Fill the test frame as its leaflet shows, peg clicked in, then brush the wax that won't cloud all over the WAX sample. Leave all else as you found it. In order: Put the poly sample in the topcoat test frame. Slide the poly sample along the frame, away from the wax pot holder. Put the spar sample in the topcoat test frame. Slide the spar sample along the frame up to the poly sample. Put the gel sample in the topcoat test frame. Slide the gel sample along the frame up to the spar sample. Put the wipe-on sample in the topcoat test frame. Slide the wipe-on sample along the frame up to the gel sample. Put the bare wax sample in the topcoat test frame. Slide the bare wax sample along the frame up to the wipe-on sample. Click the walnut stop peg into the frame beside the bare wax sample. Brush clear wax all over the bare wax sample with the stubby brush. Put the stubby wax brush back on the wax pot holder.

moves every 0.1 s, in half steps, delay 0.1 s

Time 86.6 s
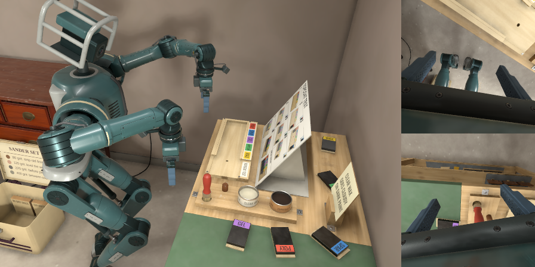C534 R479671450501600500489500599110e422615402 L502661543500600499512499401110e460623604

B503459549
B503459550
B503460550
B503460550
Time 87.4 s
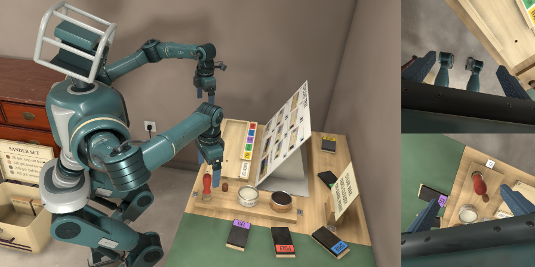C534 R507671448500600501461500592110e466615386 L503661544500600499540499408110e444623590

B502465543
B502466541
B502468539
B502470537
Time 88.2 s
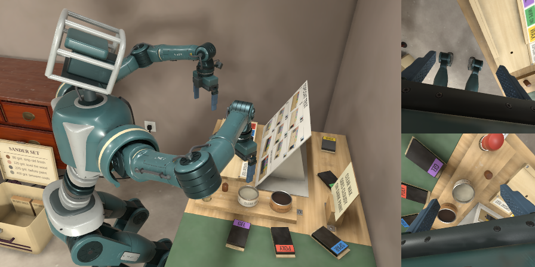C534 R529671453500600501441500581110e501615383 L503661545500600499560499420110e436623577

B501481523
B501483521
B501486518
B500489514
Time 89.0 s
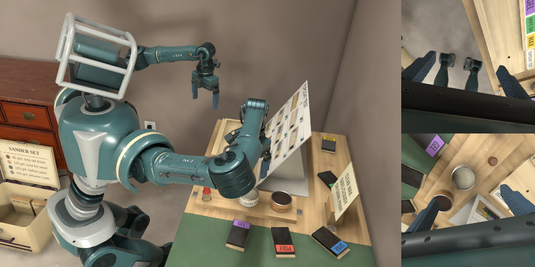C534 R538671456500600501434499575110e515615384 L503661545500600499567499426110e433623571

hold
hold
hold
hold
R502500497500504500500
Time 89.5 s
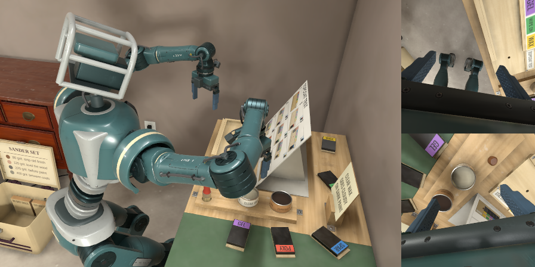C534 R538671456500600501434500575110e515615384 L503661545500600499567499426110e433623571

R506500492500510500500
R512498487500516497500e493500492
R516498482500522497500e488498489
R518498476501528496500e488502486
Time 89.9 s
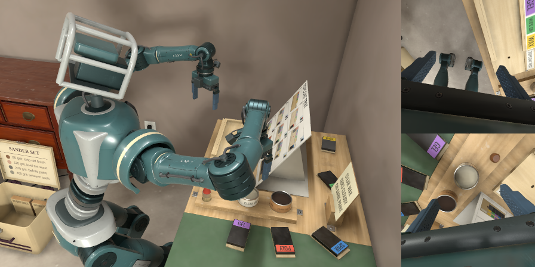C534 R540671454501600501442500582110e514616382 L503661545500600499567499426110e433623571

R523500470501534496500e486506482
R525500464501538496500e485506481
R527502461501544496500e483508479
R527504458501550496500e483510477
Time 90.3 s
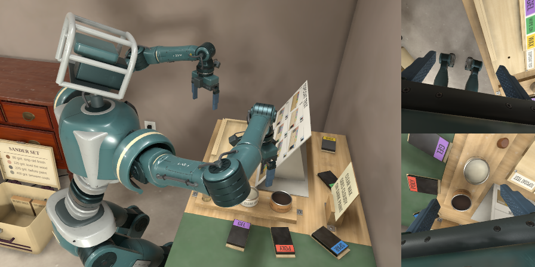C534 R545671446505600501467501594110e511617378 L503661545500600499567499426110e433623571

R528506453502554497500
R527508451502556497500
R526510449504558498500e481522475
R523514450503560500500e483524477
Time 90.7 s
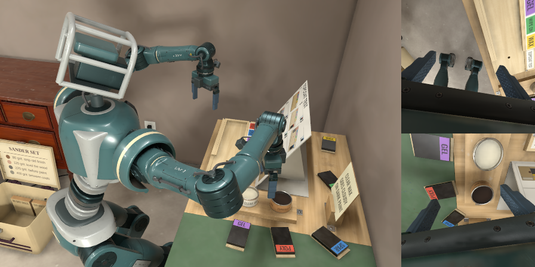C534 R551673436507600501508498600110e506621372 L503661545500600499567499426110e433623572

R522518451503562500500e486526479
R519522452503562500500e486530479
R517526455504560501500e487532480
R517528458503560502500e491534483
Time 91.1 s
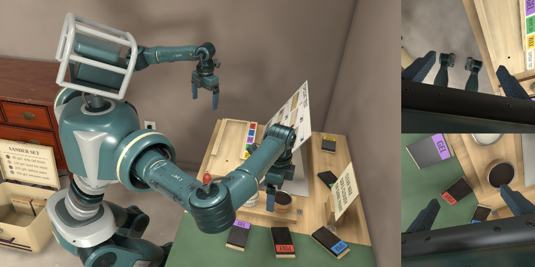C534 R555677426507600501552495585110e503627368 L503661545500600499567499426110e433623571

R513530462503558502500e492536484
R511532468503556502500e496534489
R511532473502552504500e496534489
R508534476502550504500e499532494
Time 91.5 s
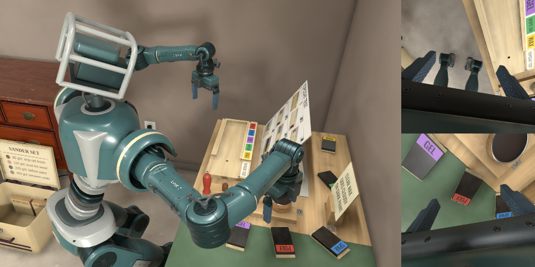C534 R558684419505600502582495557110e502634365 L503661545500600499567499426110e433623571

R509532479500548503500e501532496
R508530483499544504500e501528496
R507526488499538504500e506520502
R504526491500534503500e503518500
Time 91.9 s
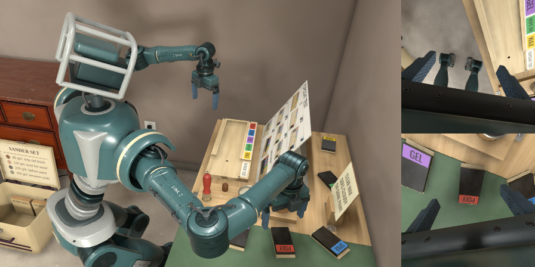C534 R560690415502600501596498527110e502640365 L503661545500600499567499426110e433623571

R505522494499530502500e503518500
R504518495499528502500e504516501
R504516495499522502500e504516501
R502512497499518502500e503514500
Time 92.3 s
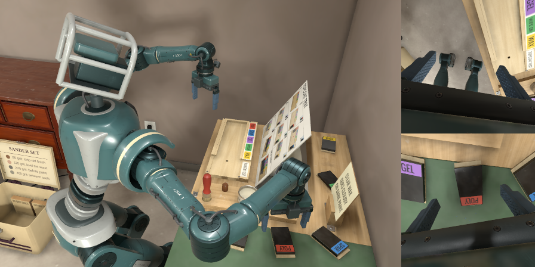C534 R561695414500600501600500507110e503644365 L503661545500600499567499426110e433623571

R501508498499512502500
R501506498500508500500
hold
hold
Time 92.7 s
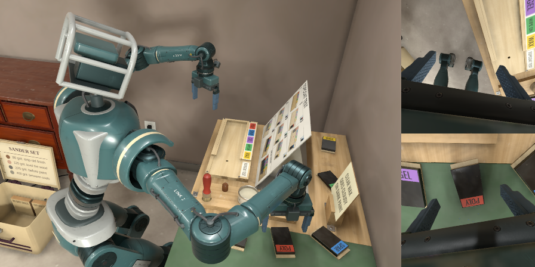C534 R561696413500600500600500500110e503645365 L503661545500600499567499426110e433623571

hold
R500518500500500500466
R501536498
R502548497
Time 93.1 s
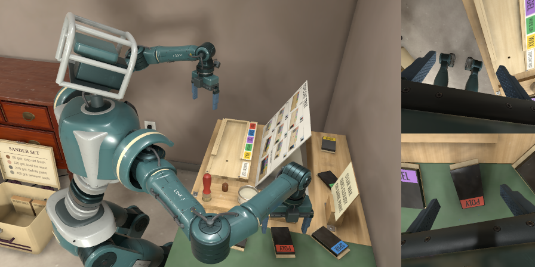C534 R561700413500600500600500500100e503644365 L503661545500600499567499426110e433623571

R502550497499502502500
R501540498
R501526498500502500460
R503512500501500498460
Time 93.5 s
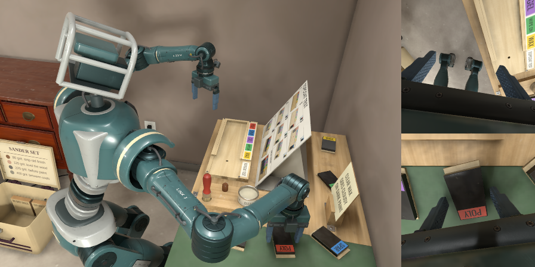C534 R561708413499600500600501499067e504644365 L503661545500600499567499426110e433623571

R500506500500500500460
R500502500500500500460
R500502500500500500490
R500502500500500500490
R500502500500500500490
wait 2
R498482506500496500500 L488476513
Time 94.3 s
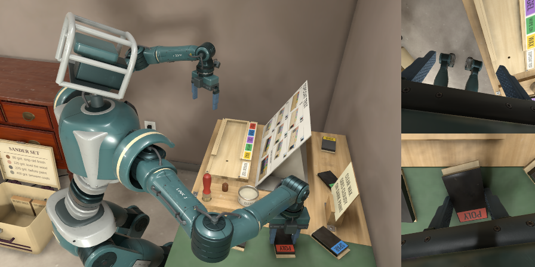C534 R562709413500600500600500499055e504644365 L503661545500600499567499426110e433623571

R495462514500492500500 L477454527e474470508
R487442530500484500500 L468440536e464456508
R479436547500474500500 L468444536e461454505
R468444571500462500500 L473456529e468460503
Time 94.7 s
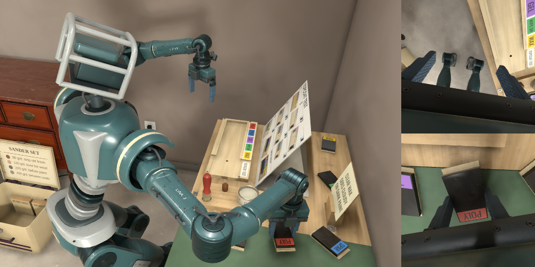C534 R560700417500600500600500508055e505645366 L498652551501600499567499426110e426615573

R461458591500456500500 L481470521e479474501
R457476603500454500500 L492486511
R455490609500452500500
R451498614499452502500 L500500500
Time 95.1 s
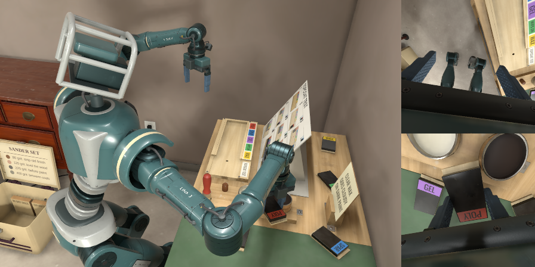C534 R551692437500600500592500539055e515646374 L494646555501600499567499426110e423612573

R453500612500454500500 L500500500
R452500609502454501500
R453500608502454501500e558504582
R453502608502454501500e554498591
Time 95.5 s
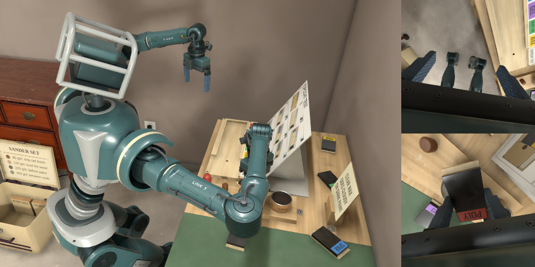C534 R541692461500600500573500569055e528648390 L494646555500600499567499426110e424612573

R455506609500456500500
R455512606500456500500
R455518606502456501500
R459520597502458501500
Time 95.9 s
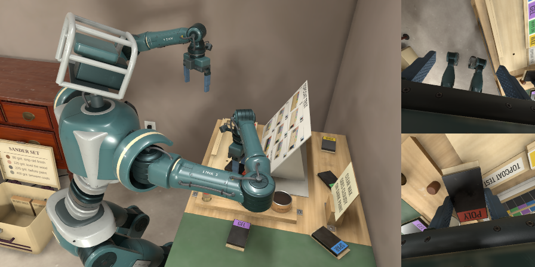C534 R531694484500600499546501589055e537649413 L494646555500600500567499426110e424612573

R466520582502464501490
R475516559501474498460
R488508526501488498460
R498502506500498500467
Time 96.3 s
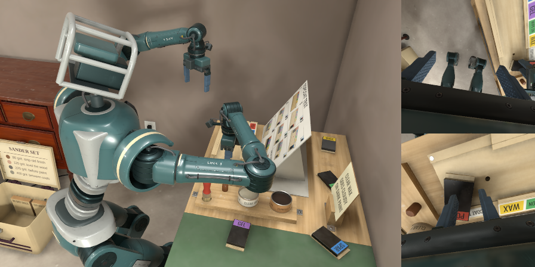C534 R524698499500600499524500597028e539651426 L494646555500600499567499426110e424612573

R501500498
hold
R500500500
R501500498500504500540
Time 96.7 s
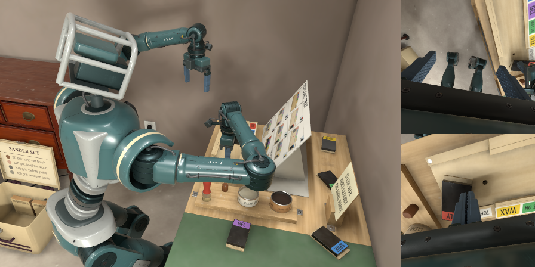C534 R524698499500600499525501597000e539651426 L494646555500600499567499426110e424612573

R503498492500510500540
R508496483500518500540
R509494479500522500540
R509494474500526500540
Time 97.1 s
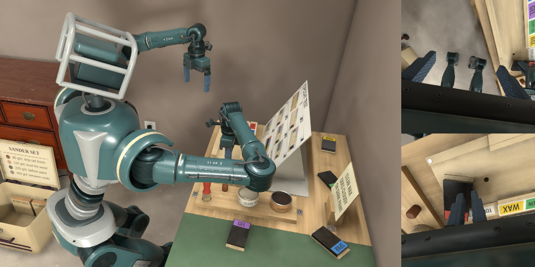C534 R525697497500600499533501594022e538650423 L494646555500600499567499426110e424612573

R509494474500528500540
R511494476500528500540
R509494479500524500536
R506496482501520498500
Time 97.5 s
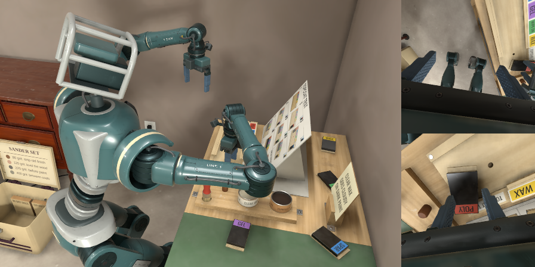C534 R527696492500600500551501586058e538650417 L494646555500600499567499426110e424612573

R505496486501514498500
R503498492500508500500
hold
hold
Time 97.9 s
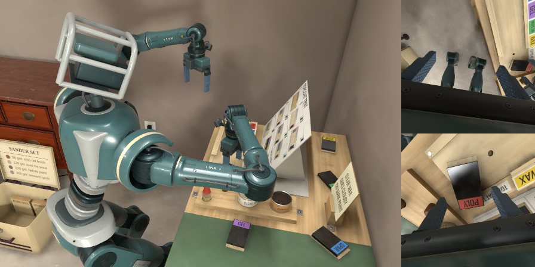C534 R528695489500600500559500581080e537650415 L494646555500600499567499426110e424612573

R500512500500500500494
R499526502500502497500
R496536502
R495536504501500496500
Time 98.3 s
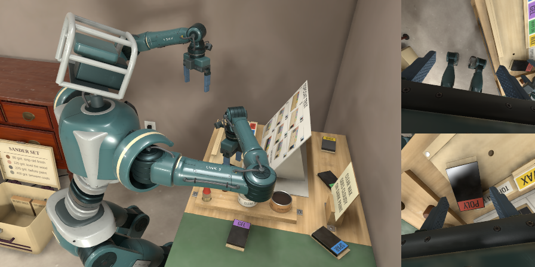C534 R528699489501600500560500580074e537651416 L494646555500600499567499426110e424612573

R495528504501500496500
R496518502500502497460
R499508502500500500460
R500504500500500500460
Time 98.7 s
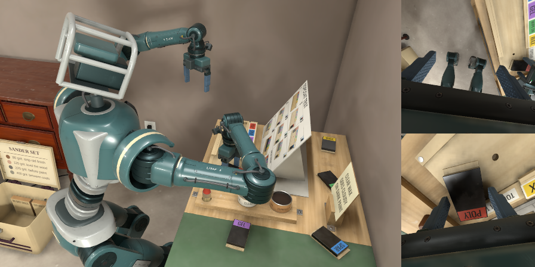C534 R527704490503600500560498580061e537653416 L494646555500600499567499426110e424612573

R500502500500500500460
R500502500500500500490
R500502500500500500490
R500502500500500500490
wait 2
R499488504500496500500
R497476510500488500500
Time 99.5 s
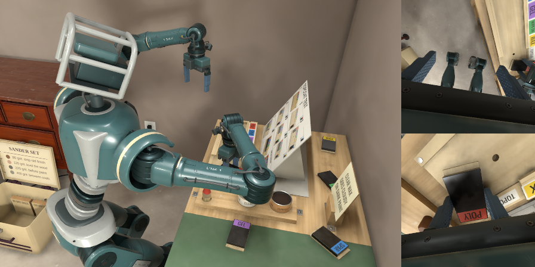C534 R527704490503600500560498580055e537653416 L494646555500600499567499426110e424612573

R493470522499476502500
R489474532499466504500
R485482539499460504500
R487490540500460503500
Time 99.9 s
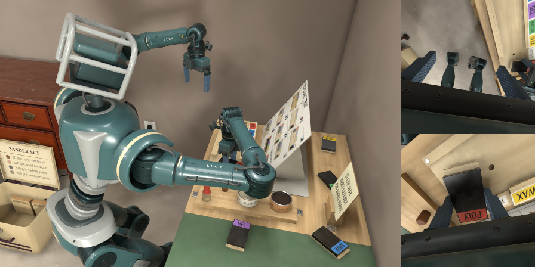C534 R525699495501600500543500590055e538651423 L494646555500600499567499426110e424612573

R491496531500470503500
R494500521500480503500
R496502509500490500500
R498502503
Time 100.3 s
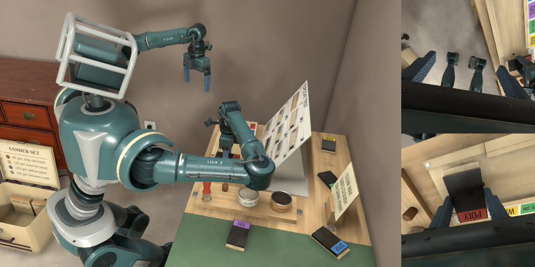C534 R523698501499600500524500597055e539652428 L494646555500600499567499426110e424612573

hold
hold
R498508503501500506500
R495516506503500510500
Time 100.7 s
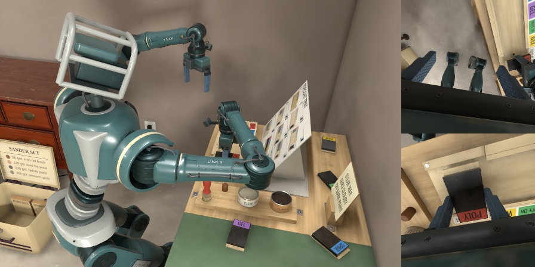C534 R523698501500600500524500597055e539652428 L494646555500600499567499426110e424612573

R497520508503500512500
R501518506503500510500
R502514504
R500510503
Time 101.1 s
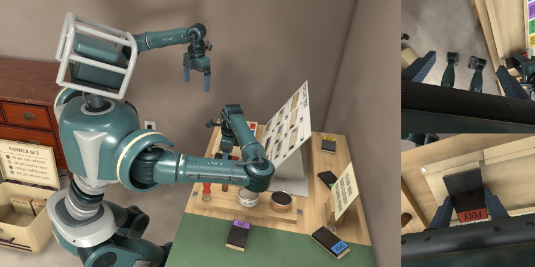C534 R523702503492600502523500597055e538654428 L494646555500600499567499426110e424612573

R502508501
R506504499e501494496
R504502498500500497500
R503502500499500494500
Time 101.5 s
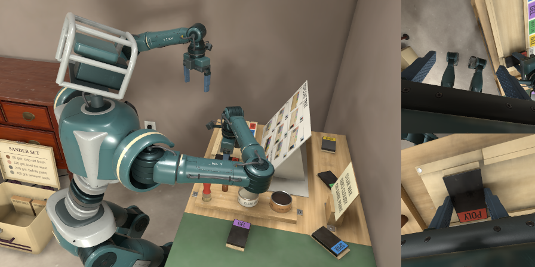C534 R523704503492600502523500597055e538654428 L494646555500600499567499426110e424612573

R500506500497500490500
R500506500497500490510
R500504500499500494505
R498500499
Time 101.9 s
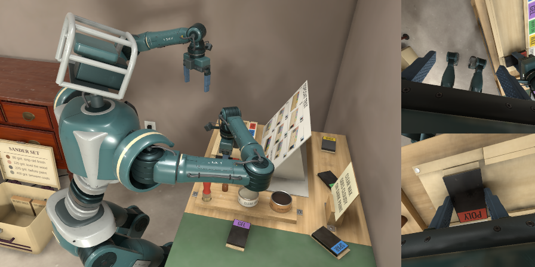C534 R523705503498600500523500597060e539654429 L494646555500600499567499426110e424612573

hold
hold
hold
R502496507515500496500
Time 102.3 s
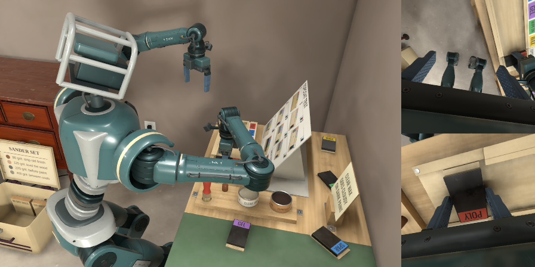C534 R523705503499600501524500597060e539654429 L494646555500600499567499426110e424612573

R504492518530500493500
R508490536537500491500
R512490557533500493500
R520494580521500496500
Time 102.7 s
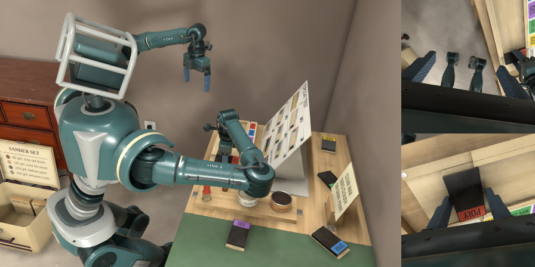C534 R525703510504597524523476594060e538655424 L494646555500600499567499426110e424612573

R523496598
R526498608
R525500607
R525500607
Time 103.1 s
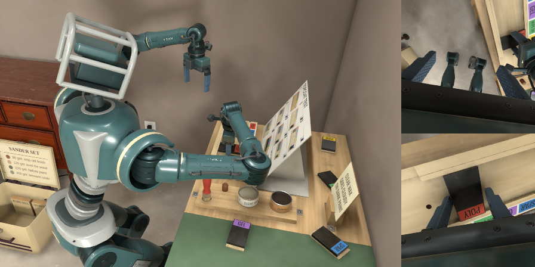C534 R530702532504596527523473594060e537656443 L494646555500600500567499426110e424612573

R525500607
R526500608
R526500605
R524498601
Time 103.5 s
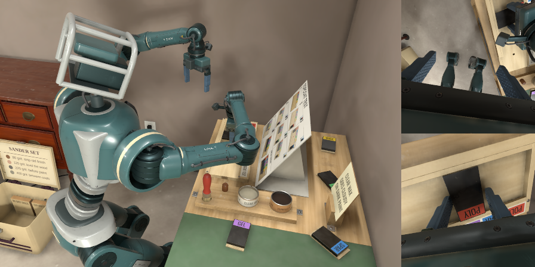C534 R535702554504596527523473594060e530655465 L494646555500600500567499426110e424612573

R523498595
R519498577
R513498555
R509500534
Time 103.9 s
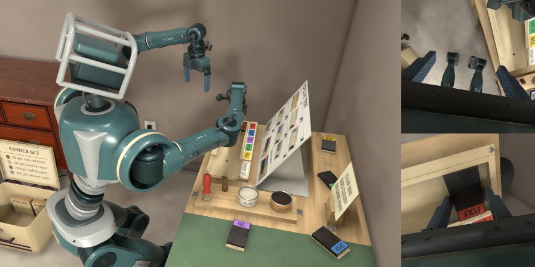C534 R539702571504596527523473594060e517652484 L494646555500600500567499426110e424612573

R505500519
R503500510
R502498504501500498500
hold
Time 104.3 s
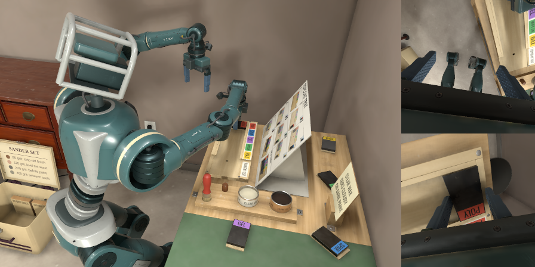C534 R540702573505596527523473594060e514651487 L494646555500600500567499426110e424612573

R500500500
hold
hold
R499484494
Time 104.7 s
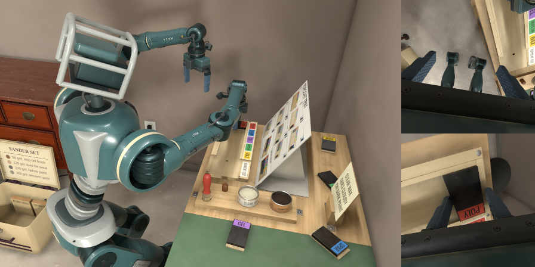C534 R540702573505596527523473593060e514651487 L494646555500600499567499426110e424612573

R498466483500500500518
R499458462499500502500
R499460439
R501468413499500504500
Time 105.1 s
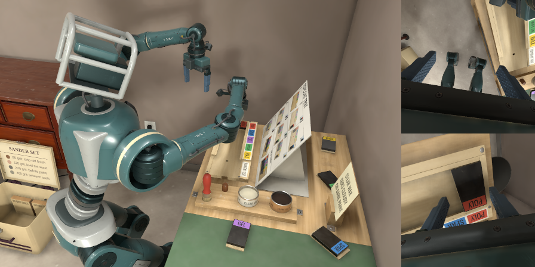C534 R539695566505596527523473594078e523649477 L494646555501600499567499426110e424612573

R501476396498500506500
R503482384498502506500
R504486380498500506500
R504488375
